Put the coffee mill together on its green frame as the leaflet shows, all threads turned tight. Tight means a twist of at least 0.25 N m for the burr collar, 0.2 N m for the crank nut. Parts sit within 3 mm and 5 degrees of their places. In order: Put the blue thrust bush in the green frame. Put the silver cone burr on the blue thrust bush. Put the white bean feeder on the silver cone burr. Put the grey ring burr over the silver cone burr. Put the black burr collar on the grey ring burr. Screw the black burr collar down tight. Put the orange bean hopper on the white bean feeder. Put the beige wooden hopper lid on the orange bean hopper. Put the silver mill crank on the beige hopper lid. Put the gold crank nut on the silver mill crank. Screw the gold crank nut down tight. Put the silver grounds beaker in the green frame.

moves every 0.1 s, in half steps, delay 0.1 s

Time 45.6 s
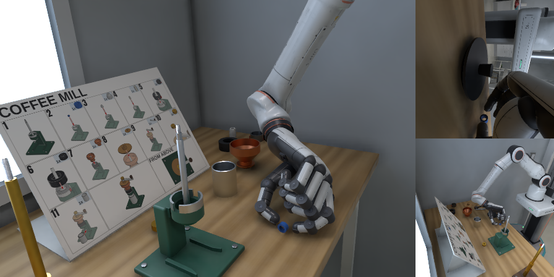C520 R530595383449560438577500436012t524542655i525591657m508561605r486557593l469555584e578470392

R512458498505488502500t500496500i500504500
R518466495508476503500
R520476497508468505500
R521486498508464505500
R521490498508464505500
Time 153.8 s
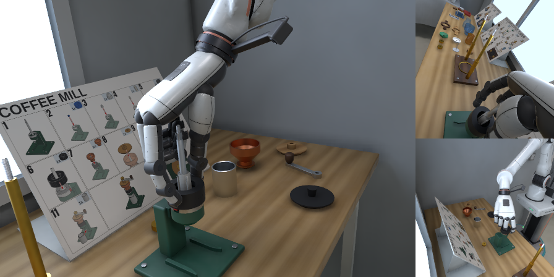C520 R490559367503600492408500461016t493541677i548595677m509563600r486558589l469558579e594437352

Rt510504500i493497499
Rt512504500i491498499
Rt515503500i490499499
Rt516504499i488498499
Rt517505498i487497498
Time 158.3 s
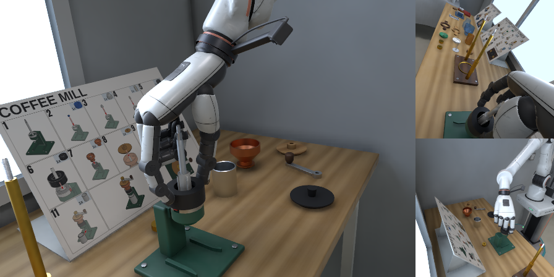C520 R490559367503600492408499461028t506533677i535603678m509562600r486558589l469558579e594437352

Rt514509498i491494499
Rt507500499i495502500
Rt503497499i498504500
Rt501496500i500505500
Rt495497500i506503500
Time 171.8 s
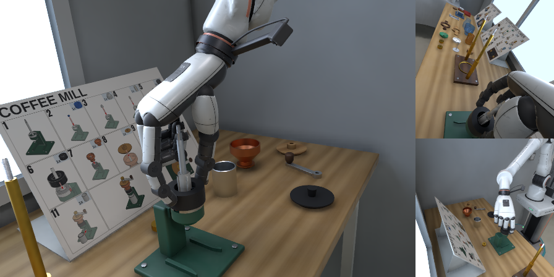C520 R490559367503600492408500461026t503535677i538601678m509562600r486558589l469558579e594437352

Rt515508498i489495499
Rt512509498i491493499
Rt506500499i495502500
Rt503497500i498505500
Rt500496500i500505500
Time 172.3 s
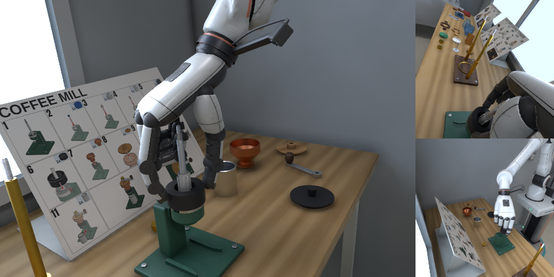C520 R490559367503600492408499461033t520530677i521607678m509562600r486558589l469558579e594437352

Rt493498500i508503500
Rt482502500i518497500
Rt475509500i524491500
Rt478512499i521489500
Rt489512499i510490499
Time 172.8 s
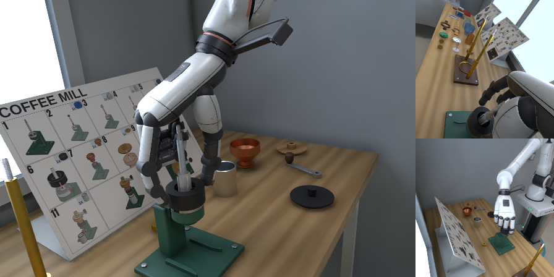C520 R490559367503600492408500461034t503530677i540607678m509563600r486558589l469558579e594437352

Rt501511500i500490499
Rt506511500i494490499
Rt509508501
Rt509506500i495496499
Rt510505500i494497499
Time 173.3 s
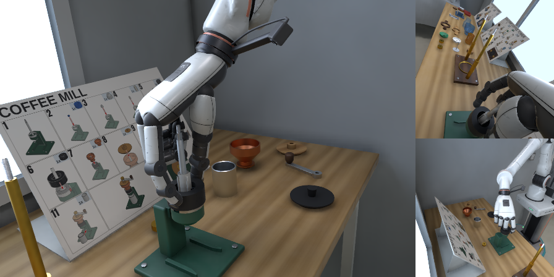C520 R490559367503600492408500461016t493541677i547595677m509563600r486558589l469558579e594437352

Rt512504500i491498499
Rt515503500i490499499
Rt517504499i488498499
Rt517505499i487497499
Rt516507498i488495499
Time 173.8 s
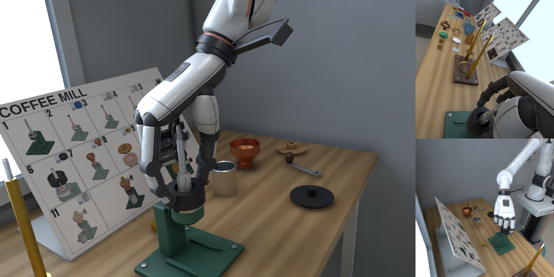C520 R490559367503600492408500461028t505534677i536603678m509562600r486558589l469558579e594437352

Rt514509498i491494499
Rt508500499i494502500
Rt504498500i497504500
Rt502496500i499505500
Rt497497500i504504500
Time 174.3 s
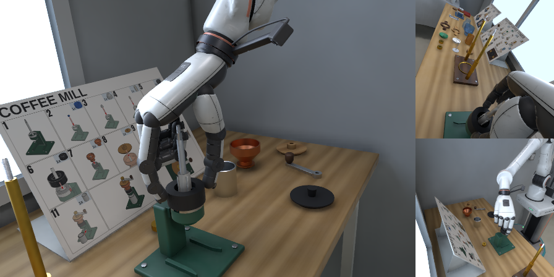C520 R490559367503600492408499461035t520529677i521608678m509563600r486558589l469558579e594437352

Rt486500500i514500500
Rt477507500i523494500
Rt475512500i523489500
Rt485512499i514489499
Rt496511500i503490499
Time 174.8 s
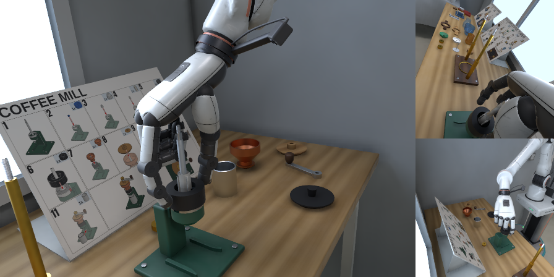C520 R490559367503600492408500460030t498533677i545605678m509563600r486558589l469558579e594437352

Rt505511500i496490499
Rt507511500i494490499
Rt509507501i496495500
Rt510505500i495496499
Rt512504500i493498499
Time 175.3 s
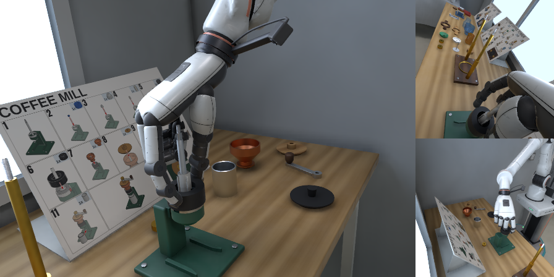C520 R490559367503600492408500461016t493541677i547595678m509563600r486558589l469558579e594437352

Rt514503499i490499498
Rt516503499i488499499
Rt517505499i487498499
Rt517506499i488496499
Rt515508498i490494499
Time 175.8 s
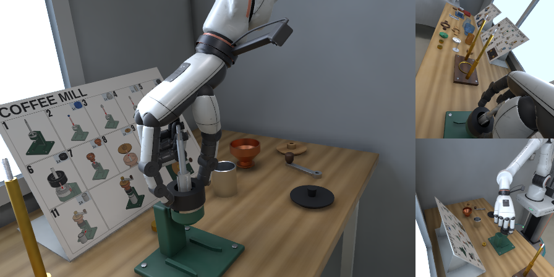C520 R490559367503600492408500461029t508532677i533604678m509562600r486558589l469558579e594437352

Rt512509498i493493499
Rt505499499i496503500
Rt502496499i498505500
Rt499496500i501505500
Rt490499500i509502500
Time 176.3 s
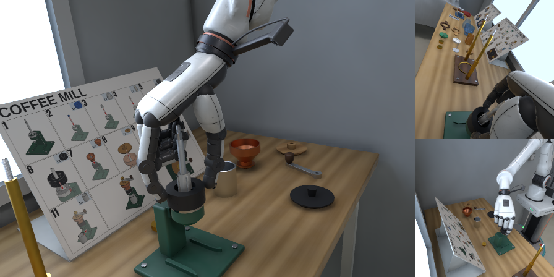C520 R490559367503600492408499461034t521530677i522608678m509563600r486558589l469558579e594437352

Rt480504500i520496500
Rt475510500i524490500
Rt481512500i519488500
Rt492511500i508490500
Rt502511500i498491499
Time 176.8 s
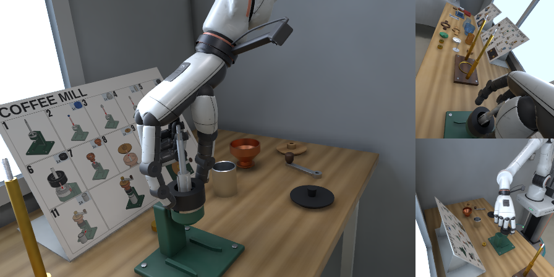C520 R490559367503600492408500460026t494535677i548602678m509563600r486558589l469558579e594437352

Rt507511500i494490499
Rt508508500i495494499
R502498499t509506500i495496499
Rt510504500i493498499
Rt513504500i491499499
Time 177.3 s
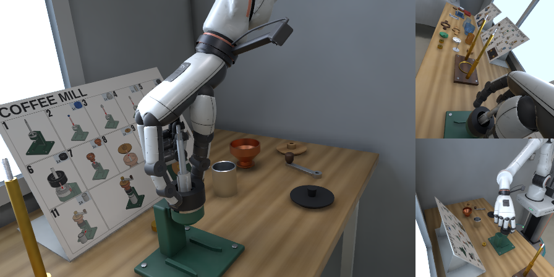C520 R490559367503600492408500461017t495540677i546595678m509563600r486558589l469558579e594437352

Rt515504499i489499499
Rt516504499i488498499
Rt517506499i488497499
Rt516508498i489495499
Rt513509498i491494499
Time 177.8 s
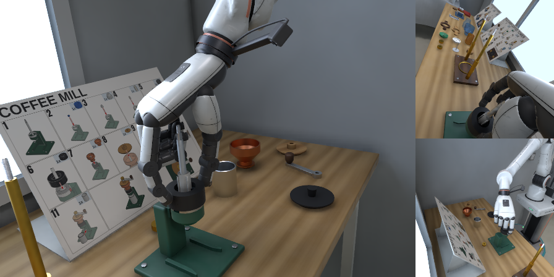C520 R489559367503600492408499461030t508532677i533604678m509562600r486558589l469558579e594437352

Rt506500499i494502500
R504498499t503497499i498504500
Rt501496500i500505500
Rt495498500i506503500
Rt484502500i516499500
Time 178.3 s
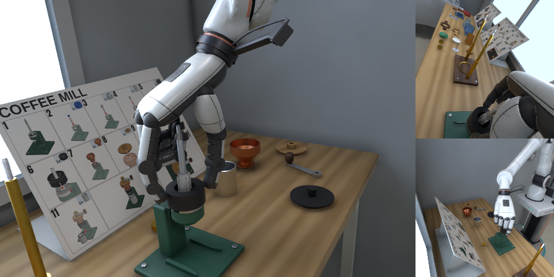C520 R490559367503600492408500461037t521528676i521610678m509563600r486558589l469558579e594437352

Rt476508500i523493500
Rt477512500i522489500
Rt487511500i512489500
Rt499511500i502490499
Rt506511500i495490499
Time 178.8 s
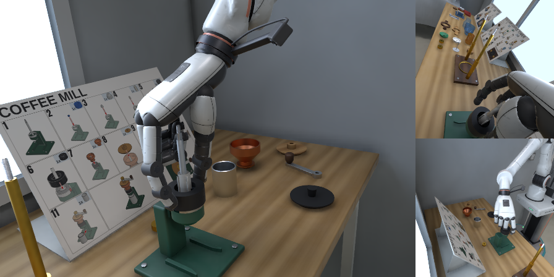C520 R490559367503600492408500461023t492537677i550601678m509563600r486558589l469558579e594437352

Rt507511500i494491499
Rt508507500i495495499
Rt510505500i494497499
Rt512503500i492498499
Rt515503500i490499499
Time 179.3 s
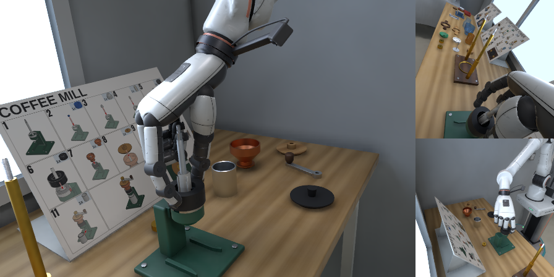C520 R490559367503600492408500461018t495540677i546596678m509563600r486558589l469558579e594437352

Rt516504499i488499499
Rt517505499i487497499
Rt516507498i488496498
Rt514509498i490494499
Rt511510498i494493499
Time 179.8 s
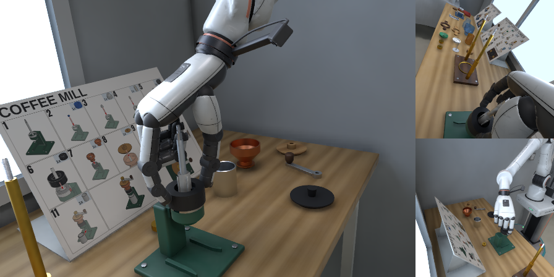C520 R489560367503600492408499461032t513531677i528605678m509562600r486558589l469558579e594437352

Rt505499499i497503500
Rt502496499i499505500
Rt498496500i503505500
Rt488499500i512501500
Rt478505500i521495500
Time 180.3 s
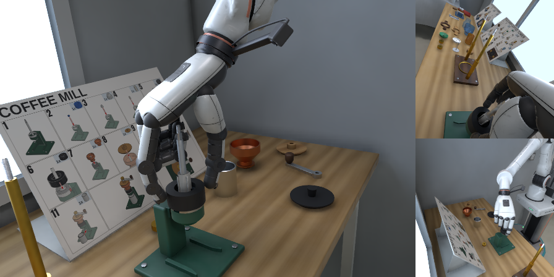C520 R490559367503600492408500461038t521527676i522611678m509563600r486558589l469558579e594437352

Rt475511500i524490500
Rt482512500i516489500
Rt494512500i505490500
Rt504512500i497490499
Rt507511500i494490498
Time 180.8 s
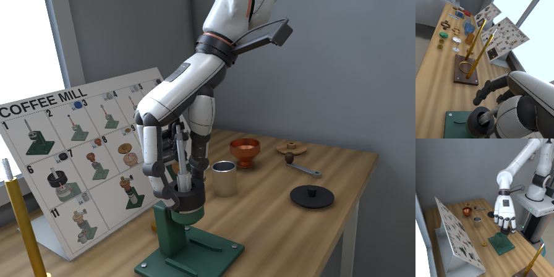C520 R490559367503600492408500461023t492537677i550600678m509563600r486558589l469558579e594437352

Rt508507501i495494499
Rt510505500i495496499
Rt512504500i493498499
Rt514503500i491499499
Rt516504499i489499499
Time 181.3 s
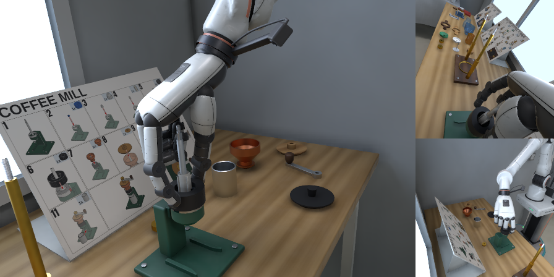C520 R490560367503600492408500461020t497539677i545597678m509563600r486558589l469558579e594437352

Rt517505499i488498499
Rt517506498i488496499
Rt516508498i489495499
Rt513509498i492493499
Rt506500500i495502500
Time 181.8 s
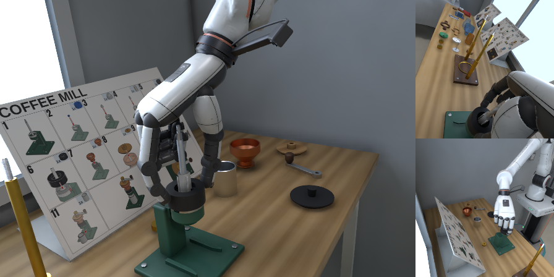C520 R489560367503600492408499461032t515531677i526606678m509563600r486558589l469558579e594437352

Rt503497500i498505500
Rt500496500i500505500
Rt493498500i508503500
Rt482502500i518498500
Rt475509500i524491500
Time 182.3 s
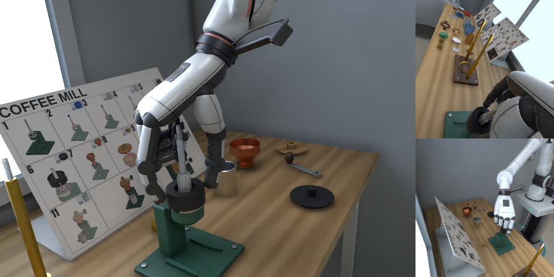C520 R490559367503600492408500461039t519527677i524611678m509563600r486558589l469558579e594437352

Rt478512499i520489500
Rt490512499i510489499
Rt501511500i500490499
Rt507511500i495490499
Rt508508500i494493499
